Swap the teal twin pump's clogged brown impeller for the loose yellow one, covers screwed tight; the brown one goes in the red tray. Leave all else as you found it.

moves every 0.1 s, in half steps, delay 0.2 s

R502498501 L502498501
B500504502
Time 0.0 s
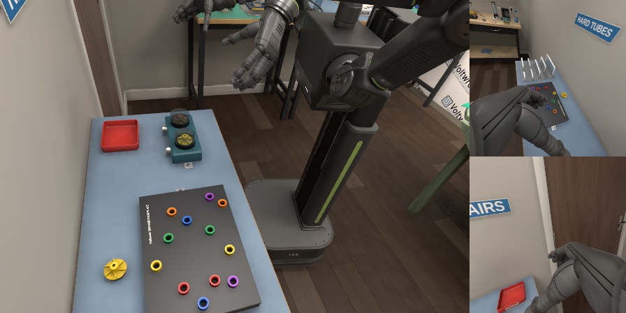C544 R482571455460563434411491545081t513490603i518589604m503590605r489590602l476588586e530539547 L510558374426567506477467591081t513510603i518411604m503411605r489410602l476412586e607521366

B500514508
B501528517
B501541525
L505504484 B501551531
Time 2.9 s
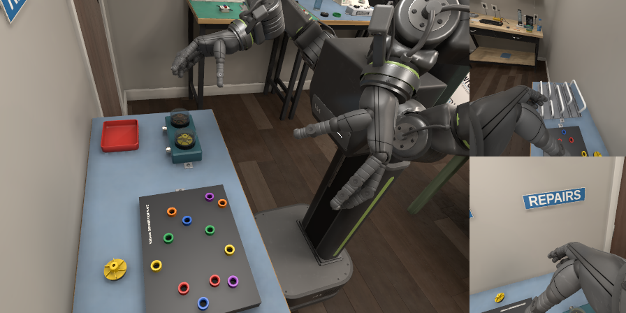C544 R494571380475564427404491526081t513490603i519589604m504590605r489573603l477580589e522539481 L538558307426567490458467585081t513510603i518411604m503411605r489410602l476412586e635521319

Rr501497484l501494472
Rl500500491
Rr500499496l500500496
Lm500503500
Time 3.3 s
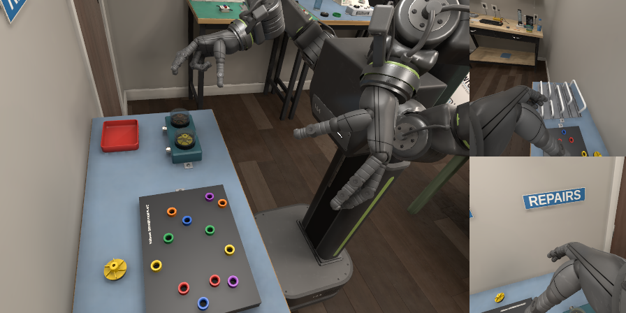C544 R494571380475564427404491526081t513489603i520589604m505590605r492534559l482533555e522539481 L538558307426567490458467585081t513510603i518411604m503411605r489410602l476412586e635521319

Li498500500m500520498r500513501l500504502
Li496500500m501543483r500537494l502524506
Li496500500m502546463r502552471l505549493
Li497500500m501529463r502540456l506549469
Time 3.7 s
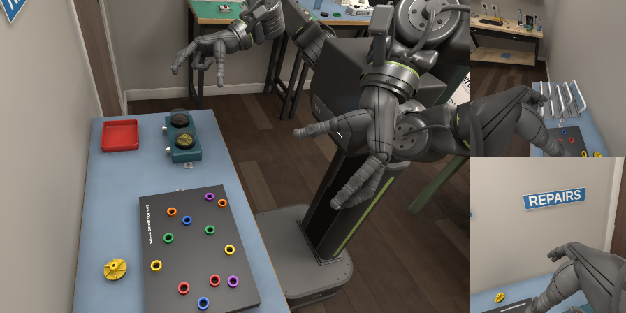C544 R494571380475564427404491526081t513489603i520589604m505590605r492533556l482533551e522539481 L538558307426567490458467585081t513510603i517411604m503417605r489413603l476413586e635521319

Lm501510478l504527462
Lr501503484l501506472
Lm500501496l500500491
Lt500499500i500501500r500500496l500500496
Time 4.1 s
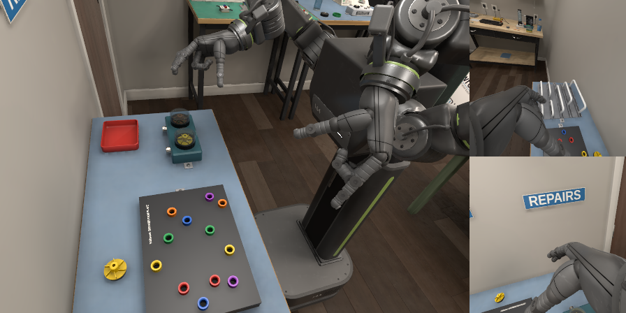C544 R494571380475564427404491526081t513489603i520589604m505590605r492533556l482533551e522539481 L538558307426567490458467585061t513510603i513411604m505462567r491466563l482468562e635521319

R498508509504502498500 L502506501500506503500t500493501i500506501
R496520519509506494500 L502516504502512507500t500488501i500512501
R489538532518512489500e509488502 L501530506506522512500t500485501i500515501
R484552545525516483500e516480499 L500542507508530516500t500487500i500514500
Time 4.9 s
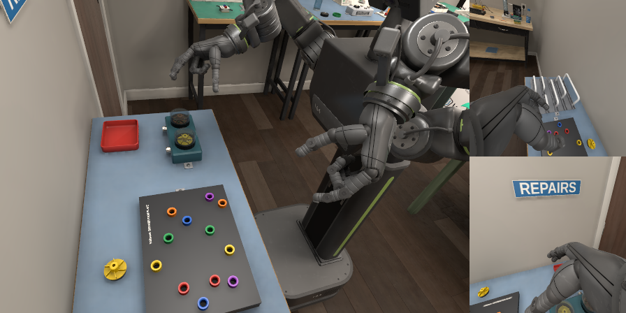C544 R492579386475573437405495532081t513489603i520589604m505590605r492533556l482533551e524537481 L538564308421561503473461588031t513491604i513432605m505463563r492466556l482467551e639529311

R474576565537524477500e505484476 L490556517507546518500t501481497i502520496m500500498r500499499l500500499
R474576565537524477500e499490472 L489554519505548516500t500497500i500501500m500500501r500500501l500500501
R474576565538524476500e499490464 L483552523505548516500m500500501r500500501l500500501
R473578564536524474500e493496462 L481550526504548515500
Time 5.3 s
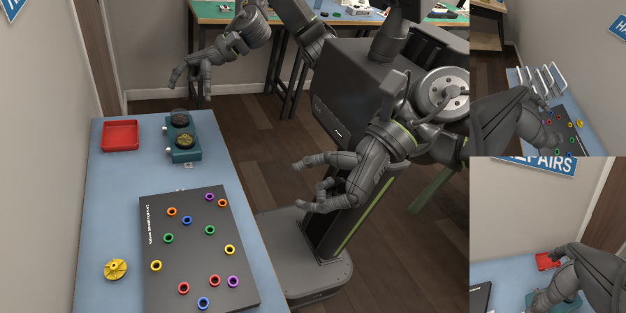C544 R488591396478586454410500543081t513489603i520589604m505590605r492533556l482533551e526533478 L537572310418551525500456590020t513484604i513440605m505463562r492466555l482467549e644545300

R473578564535524476500e486506462 L477548531501548513500
R473578564535524476500e481510459 L472546534497548510500
R474576563535522476500e484508451 L466542542494550505500t500501500
R475574561534522478500e481512449 L459540552490550503500
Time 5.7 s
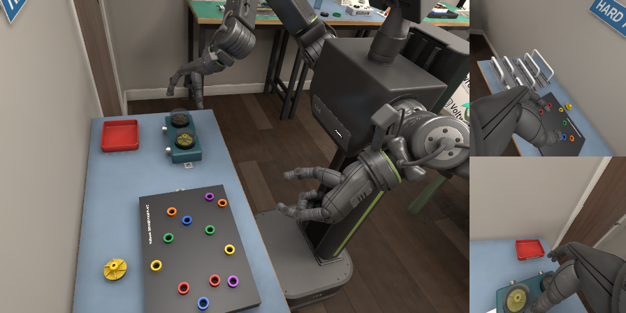C544 R483604406486596474416502554081t513489603i520589604m505590605r492533556l482533551e525533473 L534580314424544547526454585023t513485605i513436605m505464562r492466556l482467550e646558294

R478562553529518481500 L454538566486548499500
R484550543523516485500 L450536578482546497500e355690438
R489532529516510492500 L446536590478542496500e318718458
L441534603474538495500e301686483
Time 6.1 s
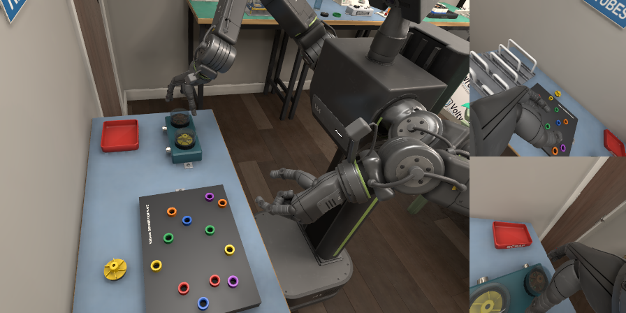C544 R480615416496600493423502564081t513489603i520589604m505590605r492533556l482533551e522535467 L528587322438545564549459577024t513486605i513436605m505464562r492466556l482467550e638567288

R498506509504502498500 L439536619468536496500e306612507
L440538632464534498500e321550520
L444542637463532500500e338510527
L448544635462528502500e351488534
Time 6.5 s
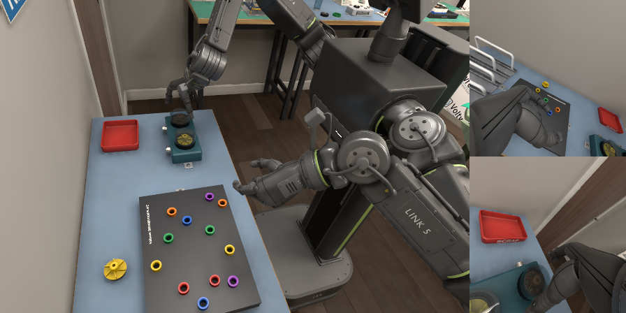C544 R478620419500600500426500567081t513489603i520589604m505590605r492533556l482533551e521536464 L520594335453555569564466569024t513486605i513436605m505463562r492466556l482467550e611596283

L450550632462526504500e359472543
L454552630462524504500e366460548
L456556627462524507500e373450558
L460556622462520507500e377440569
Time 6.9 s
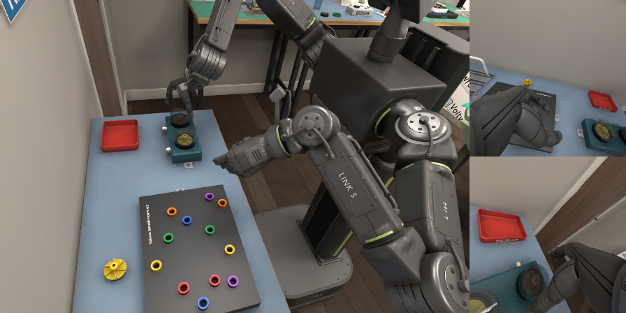C544 R478620420500600500426500567081t513489603i520589604m505590605r492533556l482533551e521536464 L511601356464569563574480564024t513486605i513436605m505463562r492466556l482467550e586596287

L467550605468518506500e398444564
L476540584474514505500e419446557
L485528554e449464539
L491514528490504503500
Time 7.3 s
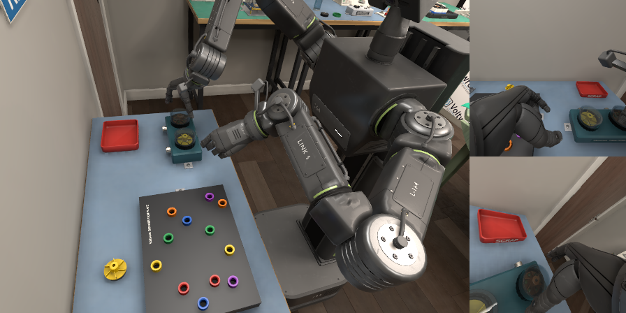C544 R478620420500600500426500567081t513489603i520589604m505590605r492533556l482533551e521536464 L504610375469579552582495557024t513486605i513436605m505463562r492466556l482467550e567588297

L499504512
hold
hold
hold
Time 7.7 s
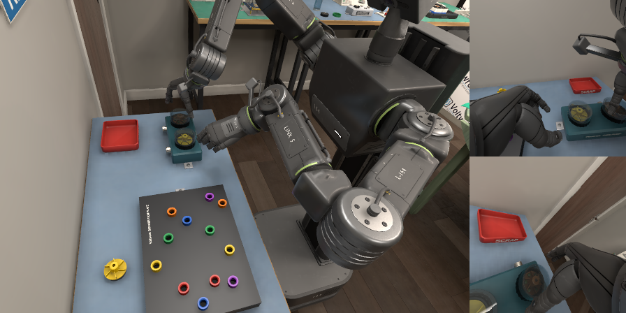C544 R478620420500600500426500567081t513489603i520589604m505590605r492533556l482533551e521537464 L502614381469583547584500554024t513486605i513436605m505463562r492466556l482467550e560583302

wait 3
R504498501
hold
hold
R502498501
hold
hold
R502512501500516500500t500504501i500493501m500496500e495502476
R500524500500532500500t500510501i500487501m500490500e496502452
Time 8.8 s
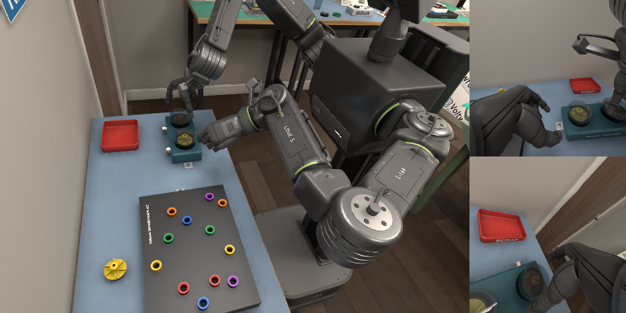C544 R478620420500600500426500567081t513489603i520589604m505590605r492533556l482533551e521537465 L502614381469582547584500554024t513486605i513436605m505463562r492466556l482467550e560583302

R500536500500544500500t500511501i500486501m500488500e491510438
R500538500502550501500t500513500i500489500m500488500 L503498500
R500534500502552501500t500512500i500496500m500488500
R502526501502548501500t500505500i500496500m500495500
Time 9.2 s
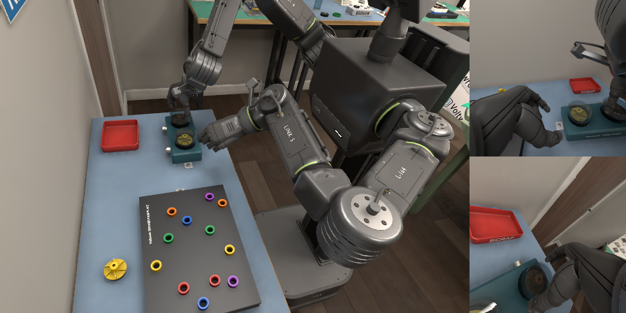C544 R478623420500600500438500578065t513500605i520575606m505579605r492533556l482533551e520537460 L502614381469582547584500554024t513486605i513436605m505463562r492466556l482467550e560583302

R502516501500536500500t500501500i500496500m500495500
Rt501511500l500500499
Rt503530496i499488499m500488498r500500498l501500498
R502502501500494500500t505545488i498480497m500481495
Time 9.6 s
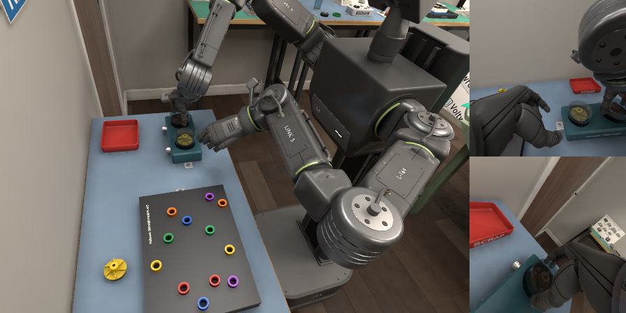C544 R478627420500600500458500591055t512504604i520571606m505571605r492533556l482533551e518540453 L502613381469582547584500554024t513486605i513436605m505463562r492466556l482467550e560583302

R502502501500454500500t506547484i498478496m499478493r500500497l501500498
R500502503500410500500t506547483i498476495m499477493l501500498
R500502503500372500500t505546484r500500498
R500502503500352500500t501540488i499480497m501482495r500500498l500500498e499516636
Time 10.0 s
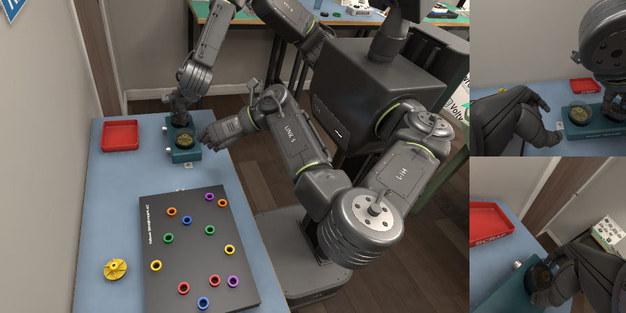C544 R478627420500600500451500587050t514508605i519571605m504570605r492533553l483533548e518541453 L502613381469582548584500554024t513486605i513436605m505463562r492466556l482467550e560583302

R500502500500344500500t497533492i500484498m502487497r500500498l500500498e491560677
R501502498500340500500t494524496i500489499m502492498r500500498e491604702
R503502500499340502500t495517498i500492500m502494499r500500498l500500498e504630697
R503502502498342503500t498513499i500494500m501494500r500500498e520636676
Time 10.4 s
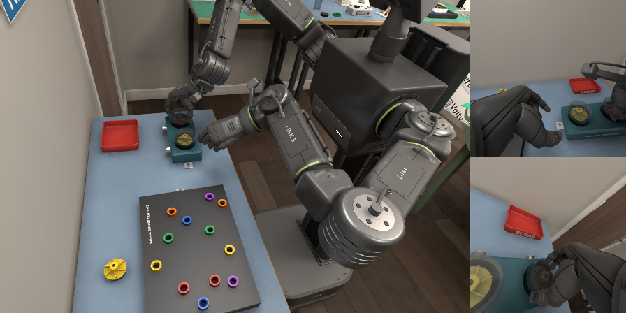C544 R478627420501600500405501530051t514507605i520571605m504570605r492533551l482533546e518541471 L502613381469582548584500554024t513486605i513436605m505463562r492466556l482467550e560583302

R502502504498346503500t501509500i500495500m501495500r500501498l500501498
R502502507498352503500t503511500i500493500m501493500l500501499
R501502506498356503500t503521497i499488499m500488498r500502500l500501500e516560552
R500502503498360503500t503534492i498480498m500481496
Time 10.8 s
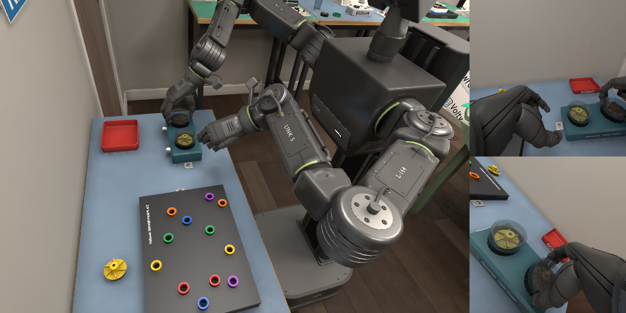C544 R478627420502600501413502450053t511507604i520572605m505572605r492534548l482533544e520559498 L502613381469583547584500554024t513486605i513436605m505463562r492466556l482467550e560583302

R499502502496360502500t505545485i497473495m499474493r499501500l500501500
R500502503494354501500r499501499
R502502501496348499500t504541487i498475496m500476494l500501499
R502502501496342499500t502535490i498479497m501480496r500501499e445546422
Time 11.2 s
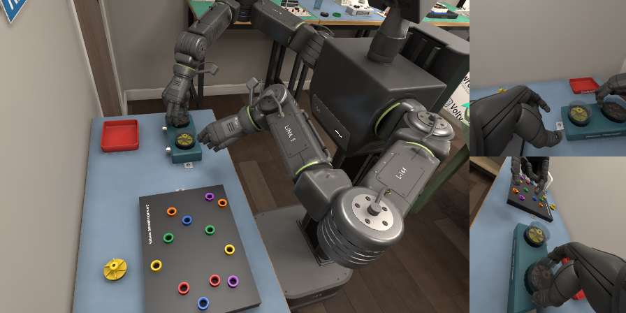C544 R478627420500600503470503405050t512509605i520572605m504572605r492535548l482534544e521567504 L502613381469582547584500554024t513486605i513436605m505463562r492466556l482467550e560583302

R503502500494366498500t501527494i499483498m501484497r500501499
R503500500494410498500t500519497i498488499m501488498
Rt500513499i499490500m501491500
Rt500510499i499493500m501493500
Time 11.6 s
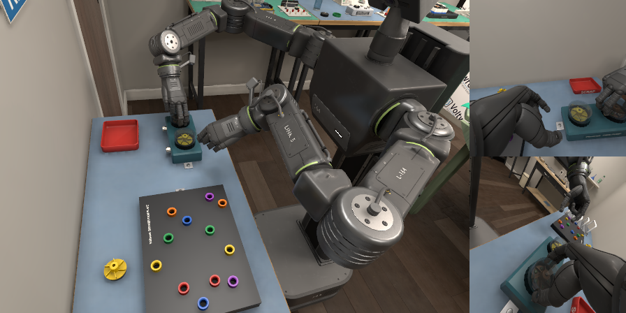C544 R478627420500600501544501410051t512509604i520572605m504572605r491536547l482535543e514575496 L502613381469582547584500554024t513486605i513436605m505463562r492466556l482467550e560583302

R503502502t501509500i499494500m501494500
Rt501515499i499490500m501490499
R503502502502498501500t503527496i498484499m500485497r500499501l501499501
Rt505542488i498477496m500478494 L502500501
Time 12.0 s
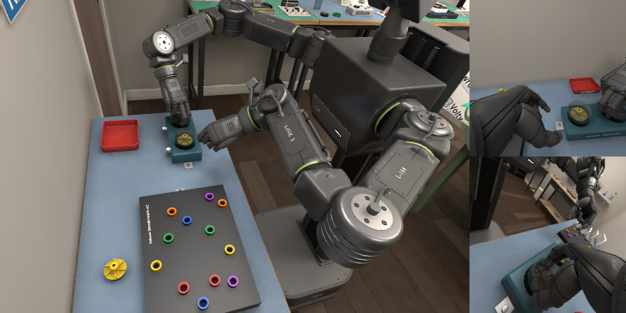C544 R478627420500600499555499417053t511507604i520572605m505572605r491536547l482535543e512576492 L502613381469582547584500554024t513486605i513436605m505463562r492466556l482467550e560583302

Rt505546484i498475495m500476493
Rt502525496i499487499m500488498r500501499
Rt500499500i500501500m500500501l500501499
Rt500498500m500501500
R500500503t501498500i500502500m500502500
